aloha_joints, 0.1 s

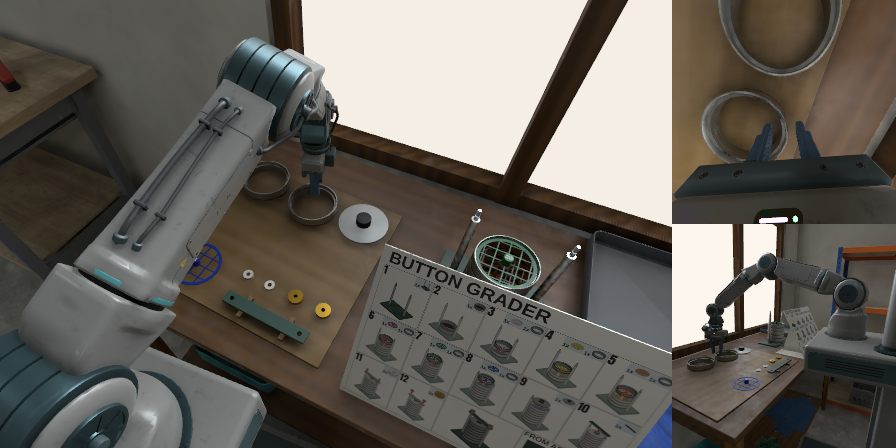R joints 9 69 18 68 -24 47 -88, 699 14 41, 0 0 -100, 98 22 0, 33. Torso joints 588. Base. Camera 59 -264 753, 59 21 -78, 35 -94 2
[0.150, 1.208, 0.319, 1.180, -0.412, 0.815, -1.530, 0.30, 0.588, 0.000, 0.000, 0.000]

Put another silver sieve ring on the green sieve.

[0.146, 1.233, 0.314, 1.168, -0.417, 0.799, -1.528, 0.30, 0.588, 0.000, 0.000, 0.000]
